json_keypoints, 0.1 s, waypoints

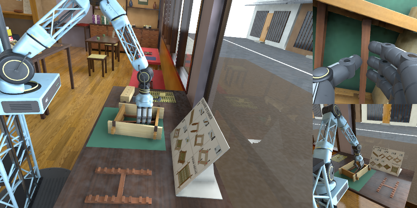R 656 7 67, -1 -6 -100, -6 -100 6, 8, tips 0 -17 175, 30 14 178, 0 14 178, -30 14 178. Camera 479 -937 663, 23 86 -45, 97 -21 9
{"arm": {"points": [656.3, 14.4, 186.5, 656.5, 21.0, 65.9, 654.8, -6.6, 67.5], "thumb": [0.0, -17.3, 175.1], "index": [30.3, 13.9, 177.6], "middle": [0.0, 13.7, 177.7], "ring": [-30.3, 13.6, 177.8]}}

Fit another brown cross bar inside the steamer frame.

{"arm": {"points": [655.9, 10.5, 178.0, 655.4, 7.1, 57.6, 651.7, -12.4, 59.8], "thumb": [0.0, 9.4, 161.5], "index": [30.3, 0.6, 172.3], "middle": [0.0, -1.2, 171.7], "ring": [-30.3, -1.3, 171.8]}}
